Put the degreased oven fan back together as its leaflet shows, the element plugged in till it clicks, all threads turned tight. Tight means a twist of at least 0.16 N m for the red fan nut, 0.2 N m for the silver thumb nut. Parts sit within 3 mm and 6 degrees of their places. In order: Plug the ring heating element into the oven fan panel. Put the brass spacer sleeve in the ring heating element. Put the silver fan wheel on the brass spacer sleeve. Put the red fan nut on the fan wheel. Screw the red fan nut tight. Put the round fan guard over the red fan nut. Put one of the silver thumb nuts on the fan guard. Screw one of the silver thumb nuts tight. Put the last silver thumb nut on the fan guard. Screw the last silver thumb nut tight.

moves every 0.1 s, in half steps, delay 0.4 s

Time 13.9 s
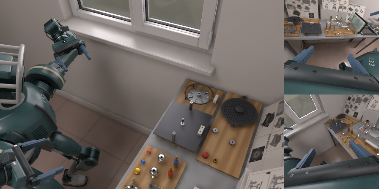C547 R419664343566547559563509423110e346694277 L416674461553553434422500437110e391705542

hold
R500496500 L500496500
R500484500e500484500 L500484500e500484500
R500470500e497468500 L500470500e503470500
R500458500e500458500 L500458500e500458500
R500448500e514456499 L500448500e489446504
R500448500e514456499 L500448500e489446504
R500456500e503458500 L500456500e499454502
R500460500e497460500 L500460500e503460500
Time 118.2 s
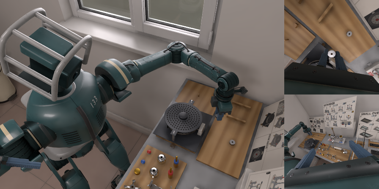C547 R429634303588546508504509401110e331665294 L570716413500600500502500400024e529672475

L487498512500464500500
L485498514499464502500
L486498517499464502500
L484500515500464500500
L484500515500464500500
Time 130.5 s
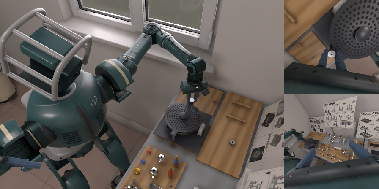C547 R429634303588546508504509400110e331665295 L545719438500600500401500487024e502662500

L498500499500612500500
L498500499500614500500
L498500499502614501500e503504500
L498500499502612501500
L498500499502612501500
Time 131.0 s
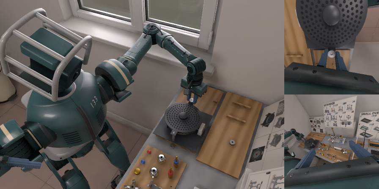C547 R429634303588546508504509400110e331665294 L545719438500600500435500576024e502663500

L498500499500612500500
L498500499500612500500e500504500
L498500499500612500500
L498500499502614501500
L498500499502614501500e503506500
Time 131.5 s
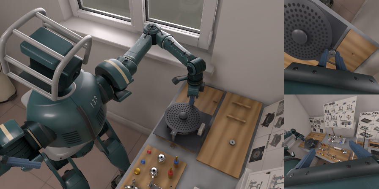C547 R429634303588546508504509400110e331665295 L545719438500600500532500595024e502663500

L498500499500612500500
L498500499500612500500
L498500499500612500500
L498500499500612500500e500504500
L498500499500612500500
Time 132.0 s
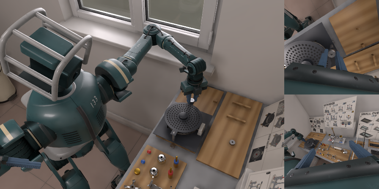C547 R429634303588546508504509400110e331665294 L545719438499600500598501521024e503664500

L498500499500614500500
L498500499500614500500
L498500499500612500500e500504500
L498500499500612500500
L498500499500612500500
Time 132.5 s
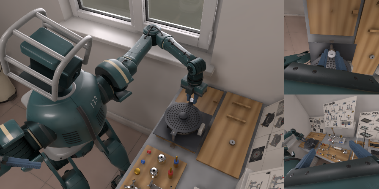C547 R429634303588546508504509400110e331665294 L545719438500600500569500427024e502665500

L498500499500612500500e501502498
L498500499502612501500
L498500499500596500500
L498500499500554500500
hold
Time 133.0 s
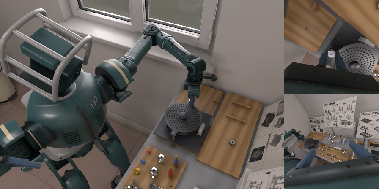C547 R429634303588546508504509400110e331665294 L545719438500600499473499404024e502665500

hold
L498500499500500500510
hold
hold
hold
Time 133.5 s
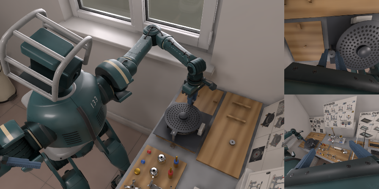C547 R429634303588546508504509400110e331665294 L545720438499600500427499432024e502665500

L502500501500496500500
L500500500500462500500e502508501
L500500500500418500500
L500500500500394500500
L499500502500390500500
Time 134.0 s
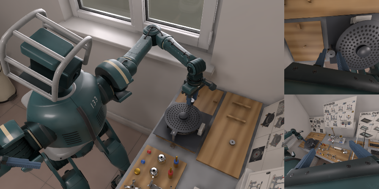C547 R429634303588546508504509400110e331665294 L545720438499600500427499432034e502665500

L500498500500388500500
L500500500500388500500e500502500
L500500500500388500500
L500500500500388500500
L500500500500388500500
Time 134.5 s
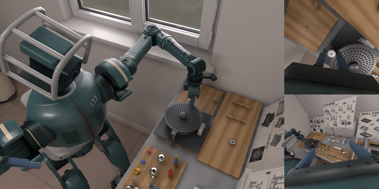C547 R429634303588546508504509401110e330664295 L545719438499600500497500400034e502665500

L500500500500388500500e500498500
L500500500500388500500
L500500500500388500500
L500500500500388500500e500500500
L500500500500388500500
